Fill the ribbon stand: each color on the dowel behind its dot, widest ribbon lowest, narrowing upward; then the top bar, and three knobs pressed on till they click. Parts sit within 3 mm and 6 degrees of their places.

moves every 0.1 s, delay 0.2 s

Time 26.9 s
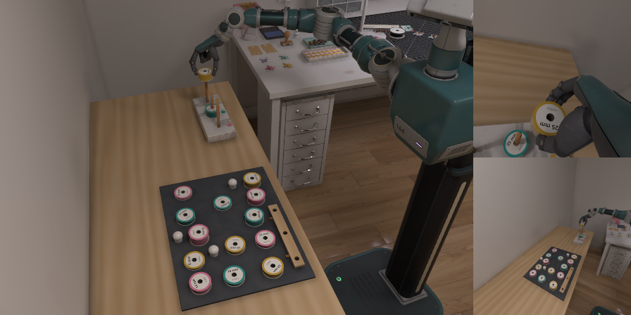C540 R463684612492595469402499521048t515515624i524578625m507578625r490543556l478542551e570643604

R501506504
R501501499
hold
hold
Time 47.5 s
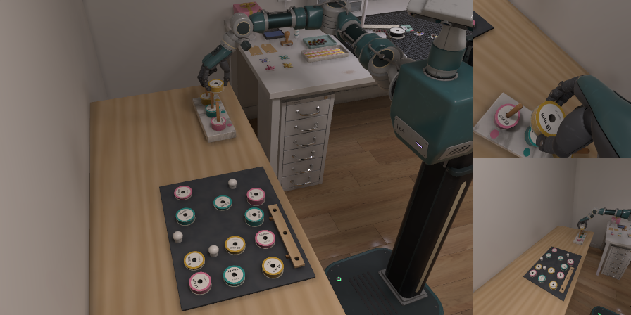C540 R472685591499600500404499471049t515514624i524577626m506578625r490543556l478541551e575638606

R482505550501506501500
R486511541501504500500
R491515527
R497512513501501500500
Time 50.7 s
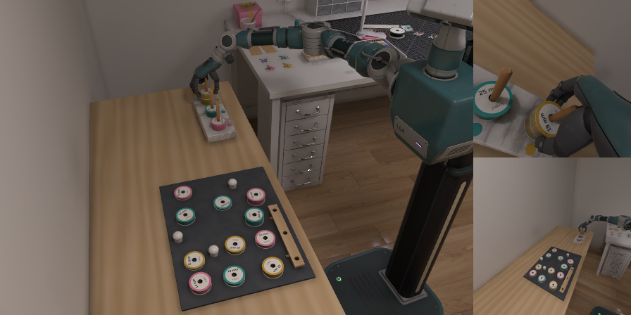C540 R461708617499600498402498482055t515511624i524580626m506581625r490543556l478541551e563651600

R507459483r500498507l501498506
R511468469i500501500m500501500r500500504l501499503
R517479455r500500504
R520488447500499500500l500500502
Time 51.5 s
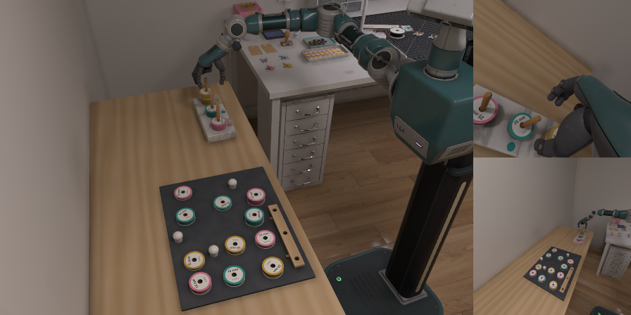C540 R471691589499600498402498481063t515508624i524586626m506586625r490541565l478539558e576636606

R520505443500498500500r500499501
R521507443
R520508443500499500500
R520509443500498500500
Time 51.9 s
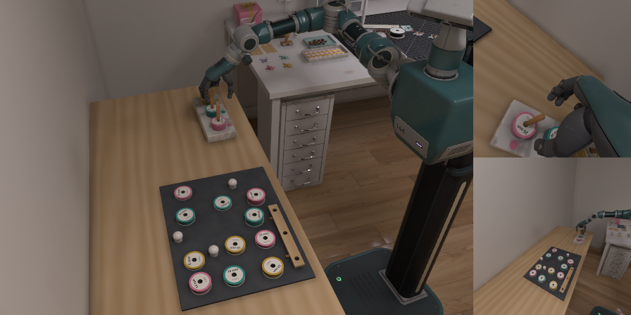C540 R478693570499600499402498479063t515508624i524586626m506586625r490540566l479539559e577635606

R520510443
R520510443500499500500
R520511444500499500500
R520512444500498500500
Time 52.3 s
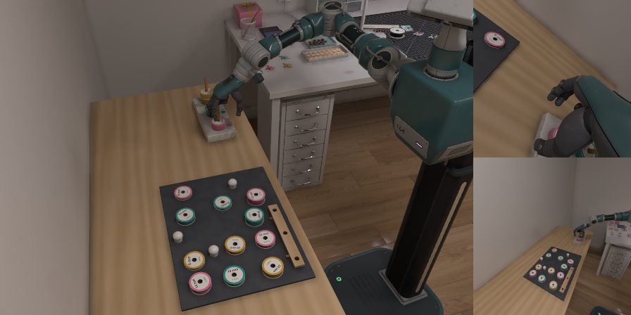C540 R486697547499600499403499477063t515508624i524586626m506586625r490540566l479539559e572641605

R520513444
R520513444500498500500
R520514445
R520515445501499500500
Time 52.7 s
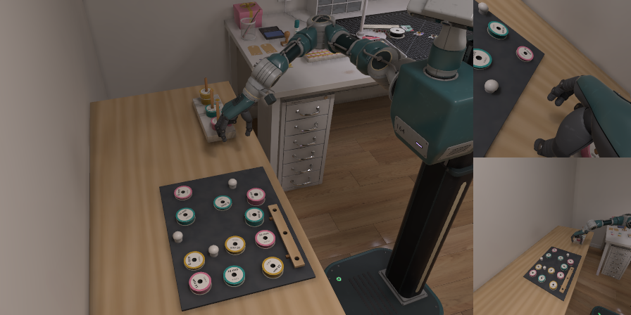C540 R493702525499600499403499475063t515508624i524586626m506586625r490540566l479539559e562653599

R520517445501499500500e469538468
R520518445
R519520448500499500500
R518521452500499500500
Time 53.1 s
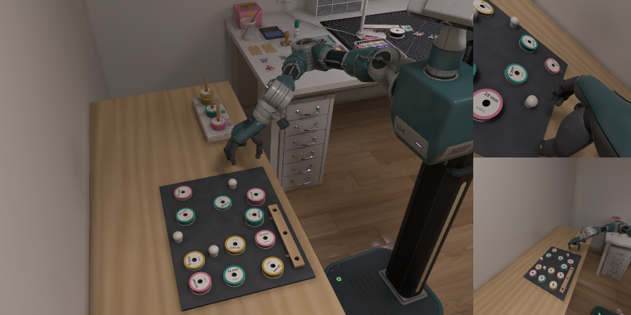C540 R501709503499600500404499473063t515508624i524586626m506586625r490540566l479539559e549669586

R513521466
R508518480
R504511493
hold
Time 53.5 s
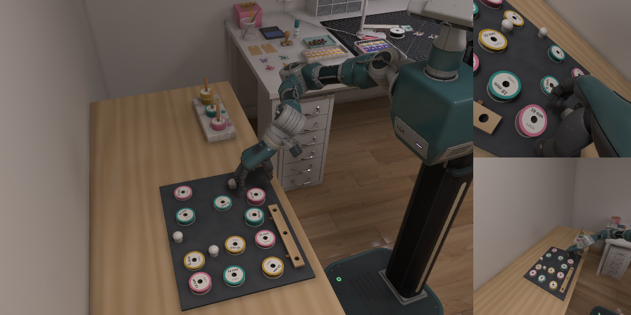C540 R506717486500600500404500472063t515508624i524586626m506586625r490540566l479539559e544680574

hold
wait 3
R500500500
hold
hold
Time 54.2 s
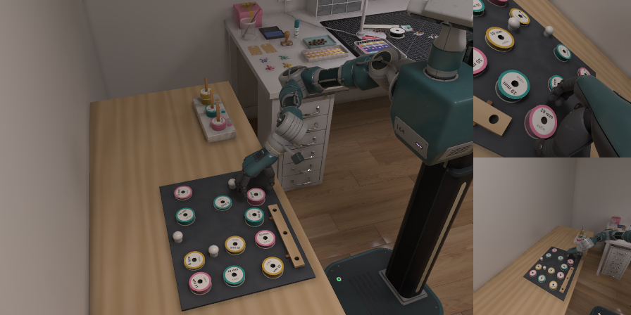C540 R507719486500600500404500472063t515508624i524586626m506586625r490540566l479539559e544681574

R501499499
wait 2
R501506499
R501512499
R501517499
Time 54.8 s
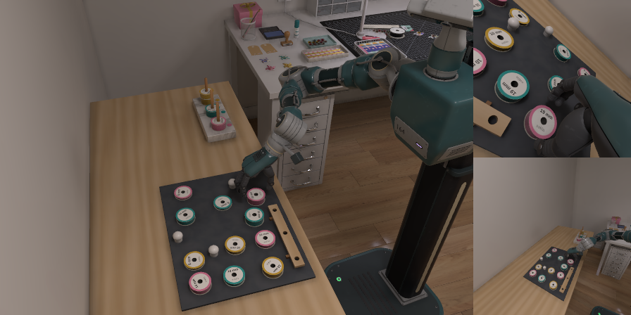C540 R506720485499600500404499472063t515508624i524586626m506586625r490540566l479539559e544681574

R501515499
R501509499
hold
hold
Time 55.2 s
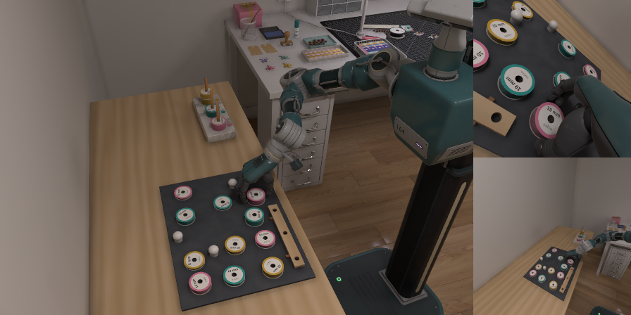C540 R506726485500600500404500472063t515508624i524586626m506586625r490540566l479539559e545683574

Rt500503500i499498500m500497500
Rt500505500i499496500m500495500
Rt500505500m500495500
Rt500505500i500496500m500495500
Rt500504500i500496500m500495500
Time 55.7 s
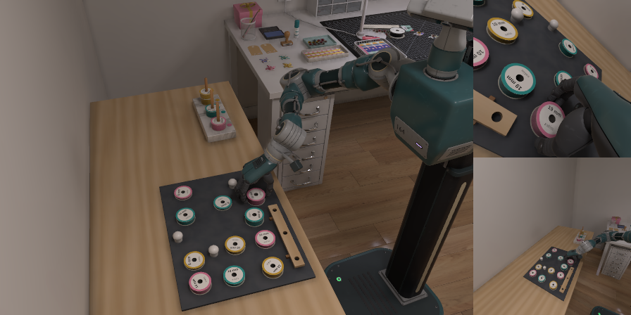C540 R506726485500600500404500472055t515512624i523583626m506581625r490540566l479539559e545683574

Rt500499500i500496500m500499500
Ri500495500
Ri500495500m500501500
Rt500501500i500499500m500499500
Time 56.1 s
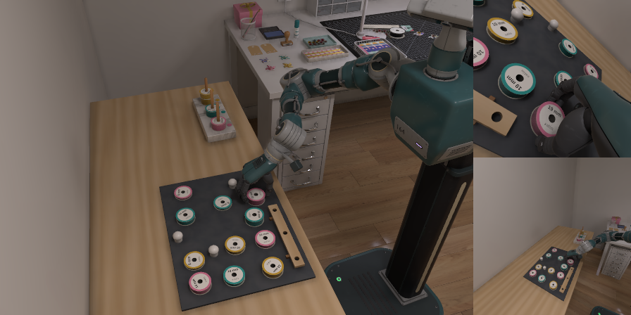C540 R506726485499600500404500472053t515511624i523578626m506580625r490540566l479539559e545683574

Rt500508499i500498499m500497499r500500499
Rt501514499i500496499m500494499r500500497l500500497
Rt501516499i499493499m500493499l501500497
R501498500m500493499r500500497
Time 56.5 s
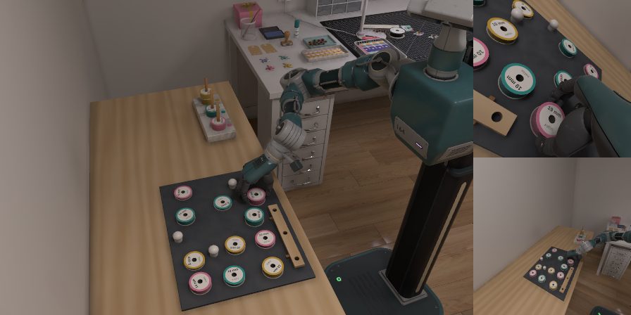C540 R506726485500600500404500472050t515513624i524578625m506579625r490540565l479539559e545683574

R500491502t501515498i499491499m500491498r500500497l501501498
R499482507l500500498
R494473520r500500497l500500498
R489468534m500492498r500501497l500500498e510467533
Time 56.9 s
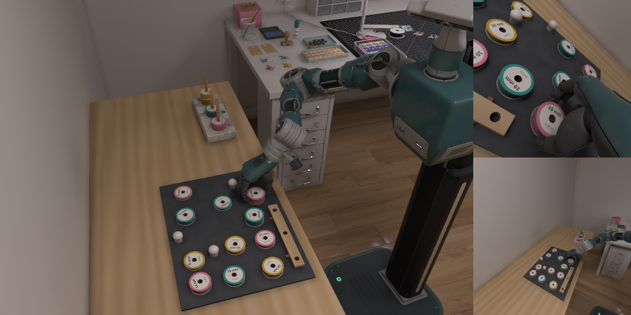C540 R506722486499600500404500472049t515514625i524577625m506578625r490540561l479540555e545682575

R484468545e516457540
R483470549r500501497l500501498e522456540
R482472551e527458537
R482473551e530460534
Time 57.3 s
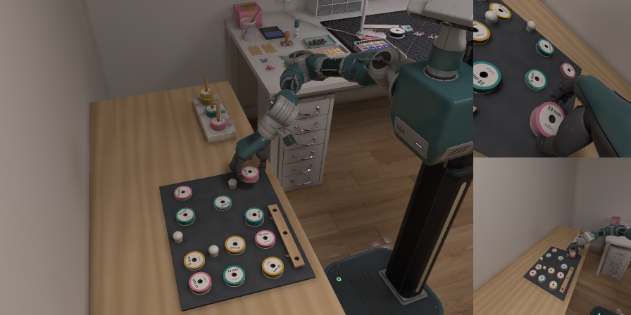C540 R500710503499600500404499472049t515513624i524577625m506578625r490541558l479540553e550667588

R482474552r500501499l500501499
R482476552
R482477553
R482479553r500501499
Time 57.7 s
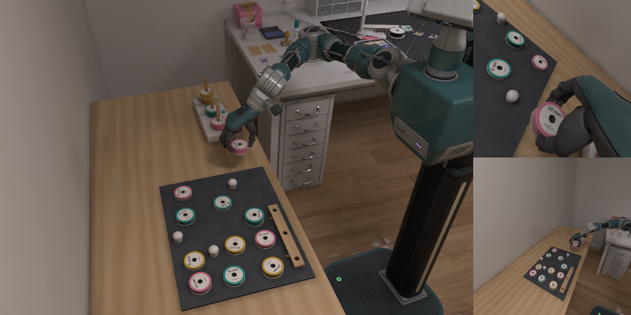C540 R492700524499600500404499472049t515513624i524577625m506578625r490542557l478541552e562652600

R482480554
R481481554
R481483555500500501500
R481485555
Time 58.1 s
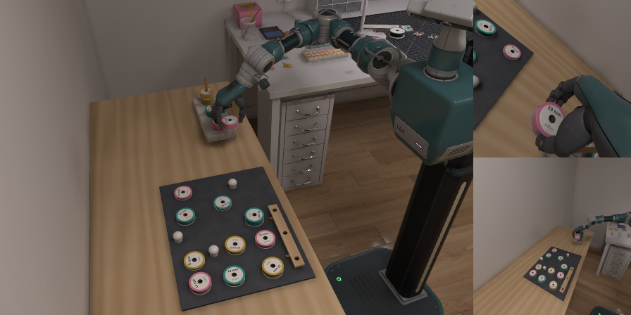C540 R485692546499600500404499473049t515513624i524577625m506578625r490543556l478541551e572641605

R482490554
R483494550
R488503537
R493508521
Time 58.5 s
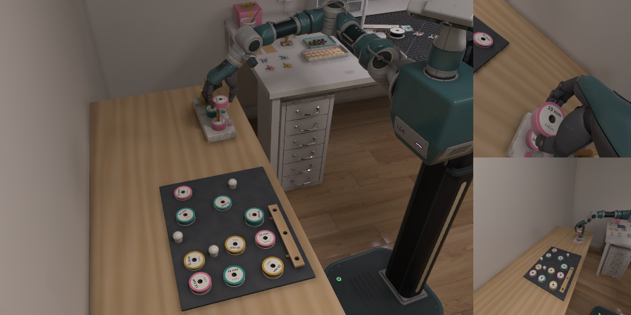C540 R477687568498600499404498473049t515513624i524577625m506578625r490543556l478541551e576637606

R498507507
hold
hold
hold
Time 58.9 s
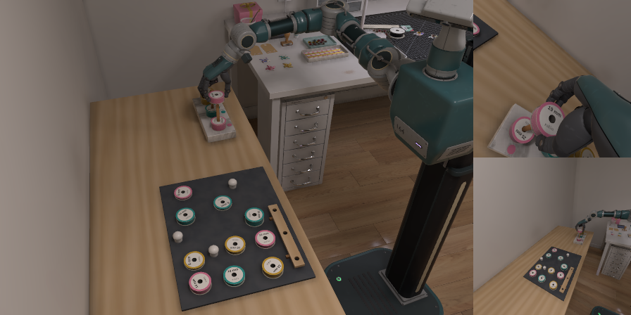C540 R474690573498600499404498473049t515513624i524577625m506578625r490543556l478541551e576637606

hold
hold
R502499499
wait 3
R502502499500499500500
R502505499
R502509499
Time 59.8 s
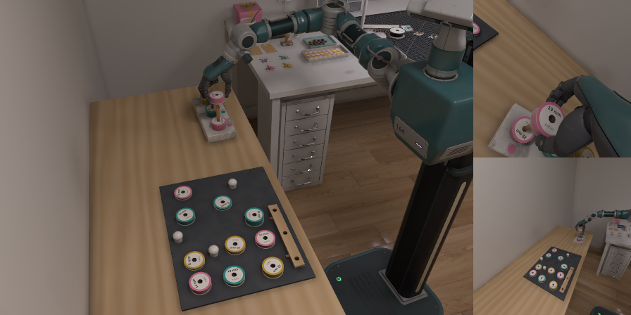C540 R475690573498600500404498473049t515513624i524577625m506578625r490543556l478541551e576637606

R501513499
R501523499
R501532499
R501538499
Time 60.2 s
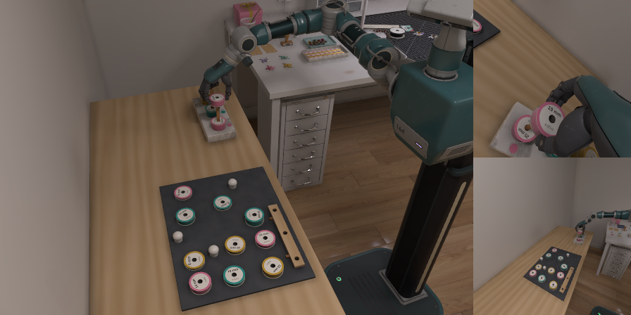C540 R475694573498600500404498472049t515513624i524577625m506578625r490543556l478541551e576637606

R502537499
R502528499
R502516499
R501506500
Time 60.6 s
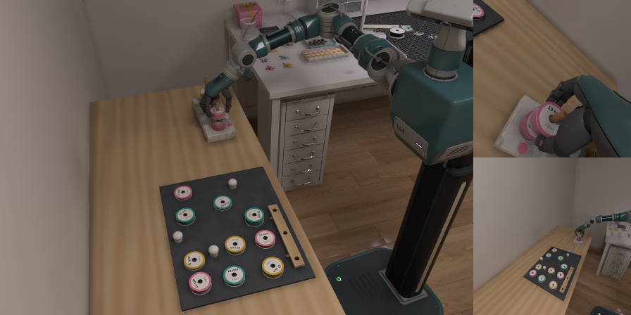C540 R475709573498600500404498472049t515513624i524577625m506578625r490543556l478541551e574640605

hold
hold
hold
R501500499t501508499i500496499m500496499
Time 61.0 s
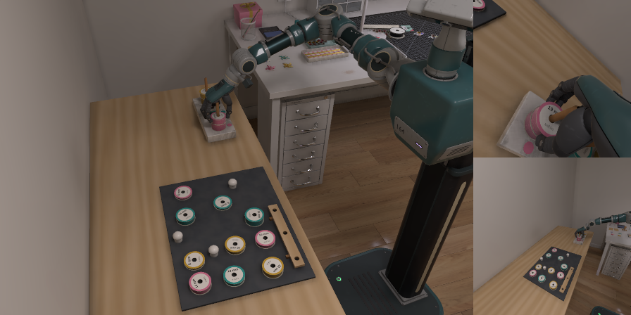C540 R475712573498600500404498472049t515513624i524577625m506578625r490543556l478541551e573640605

R501500499500501500500t499500500i500499500m500499500
Rt500499500i500501500m500501500
R501498499500500500500t500499500i500502500m500502500
R502490499t500499500i500503500m500503500
R501479499t500498500i500503500m500503500
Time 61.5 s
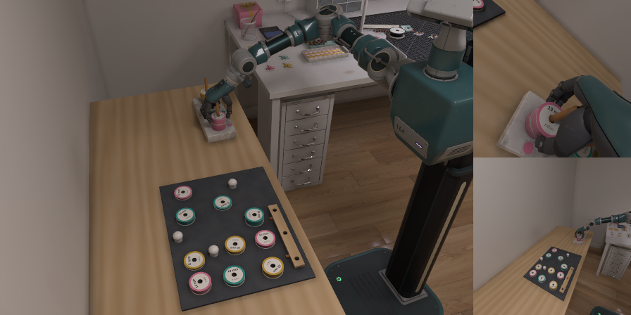C540 R475712573498600500404498473052t515511624i524578625m506579625r490543556l478541551e573641605

R501468499t500495500i500506500m500505500r500500503l500499501
R502464496t500497500r500499504l501497503
R505467484500499500500m500503500r500497504l501498505
R509474470500498500500r500498505
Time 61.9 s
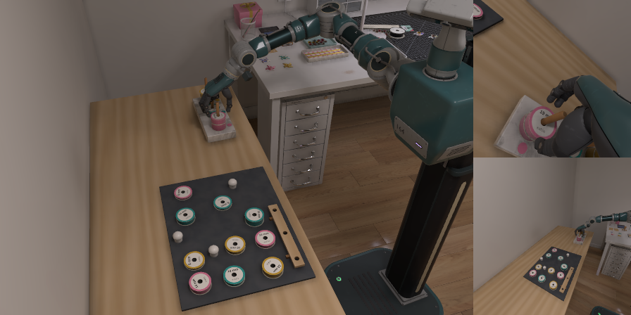C540 R475701573498600500404498472061t515508624i524584625m506584625r490542558l478540553e575638606

R512484456500496500500r500500504l500500502
R515491447500494500500r500500504l500500502
R517497443500491500500
R517500443500490500500r500500502l500500502
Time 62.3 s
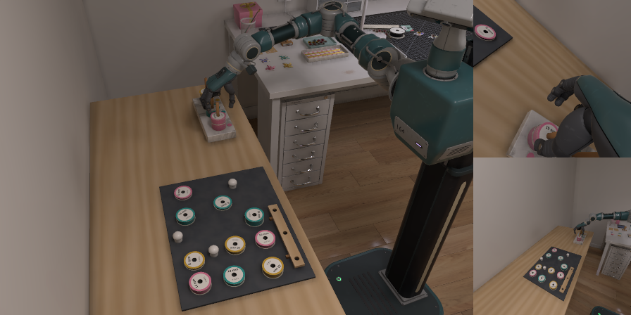C540 R479694558498600500405498467062t515508624i524585625m506585625r490541564l478539557e574639605

R517504443500489500500
R517506443500488500500l500500502
R517507443500487500500
R517508443500487500500e476523486
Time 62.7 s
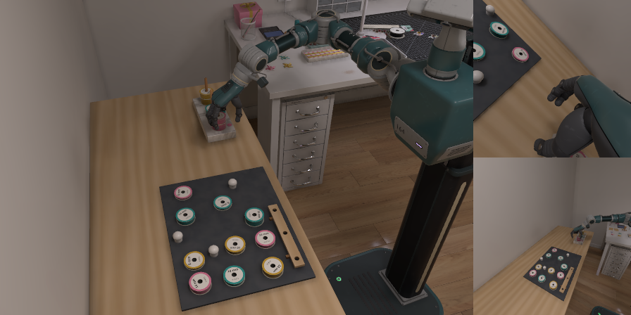C540 R485696535499600500411499454062t515508624i524585625m506585625r490541565l478539559e567646603

R516509443500486500500
R516510444500486500500
R517512444499486500500
R517513444499487500500
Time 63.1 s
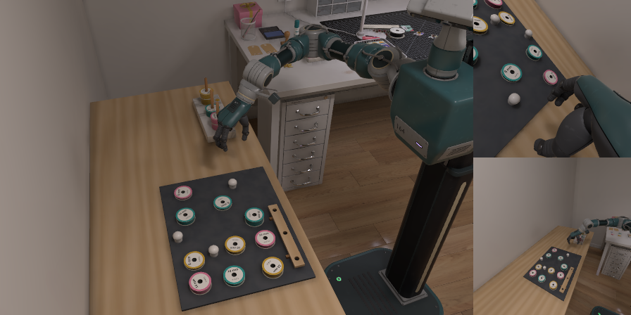C540 R491700512499600500422499438062t515508624i524585625m506585625r490541566l478539560e557657596

R517514445500487500500
R516515445500488500500
R516517445500489500500
R516518446500490500500
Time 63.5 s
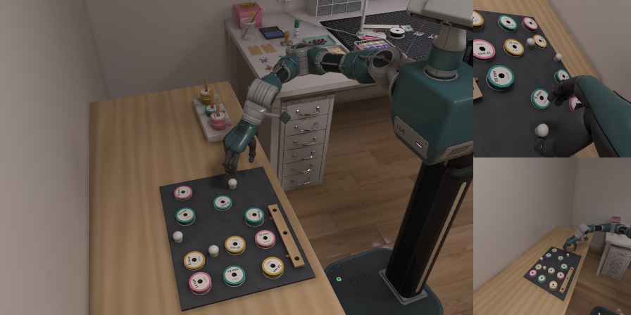C540 R497705490499600500434499425062t515508624i524585625m506585625r490541566l478539560e546668583

R516520448500491500500e481521464
R514522453500493500500
R511522466
R507519481
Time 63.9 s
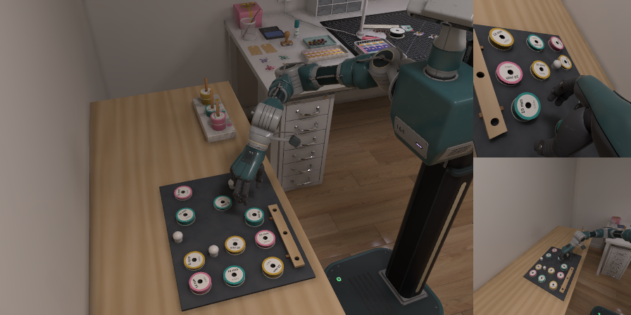C540 R503714470500600500444500417062t515508624i524585625m506585625r490541566l478539560e538678568

R504511493
hold
hold
hold
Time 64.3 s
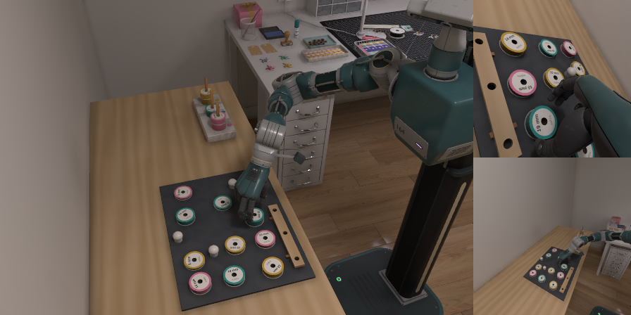C540 R505719465500600500445500417062t515508624i524585625m506585625r490541566l478539560e538681564

R500506500499499500500
R500512500
R500517500
R501515499
R501510499
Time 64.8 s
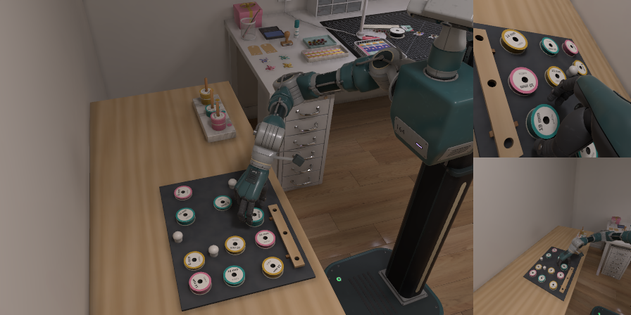C540 R504723465500600499446499416062t515508624i524585625m506585625r490541566l478539560e539683565

R501503499500500501500
hold
hold
hold
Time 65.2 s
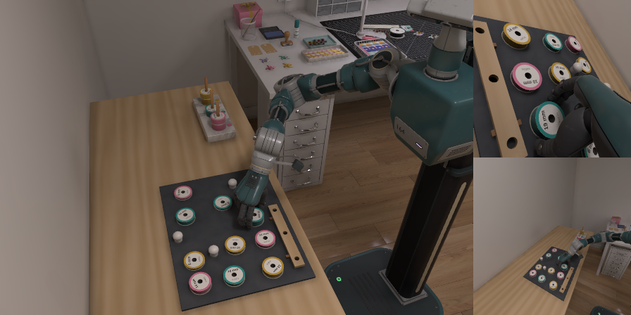C540 R504726465499600499446499416062t515508624i524585625m506585625r490541566l478539560e539684565

R501500500t500505500i500495500m500495500
hold
Rt500505500i500495500m500495500
Rt500505500i500495500m500495500
Ri500495500m500495500
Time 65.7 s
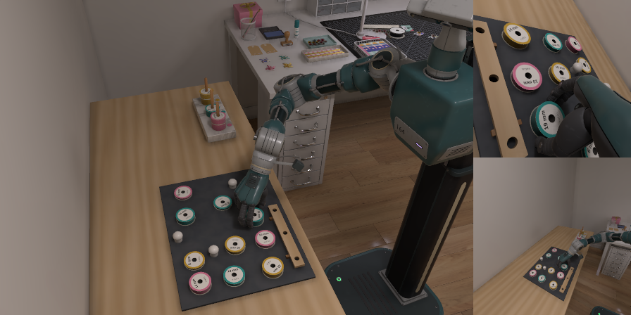C540 R504726465499600499446499416053t515512624i524580625m506580625r490541566l478539560e539684565

Rt500499500i500495500m499500500
Rt500505500i499499500m500499500
Rt500511499i499497500m500497499r500500498l501501498
Rt501517498i499495499m500493498r500500497
Rt501515498l501501497
R501494500t501515498i499491499m500491498r500500497
R501486502r500500497l500500498
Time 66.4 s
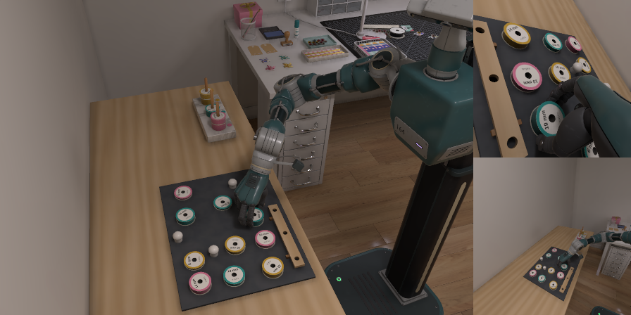C540 R504726465499600499446499416049t515514624i524578626m506578625r490541563l479540558e539684565

R498476512500501500500l500500498
R494470527500502500500m500492499r500500497l500500498
R490467540500504500500
R488470547500505500500r500501497l500501498
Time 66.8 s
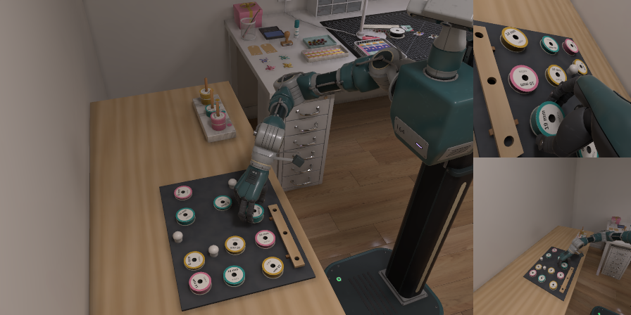C540 R503720468499600499445499417048t515514624i524577626m506578625r491541560l479540555e540680569

R487474549500507500500
R487476550501508500500
R487478551501508500500r499501498l500501498
R486479552501509500500
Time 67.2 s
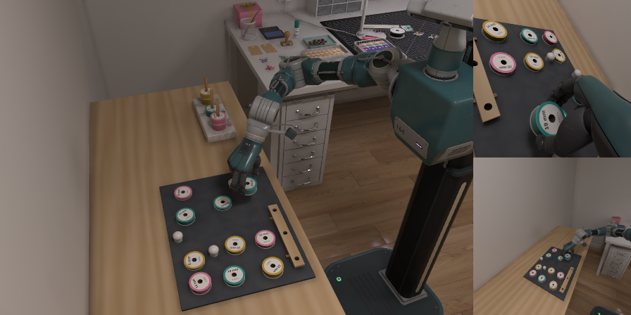C540 R498708487499600498438498421048t515514624i524577626m506578626r491541558l479541553e546669583

R486481552500510500500
R486481552500510500500
R486483553500510500500
R486483553501510500500
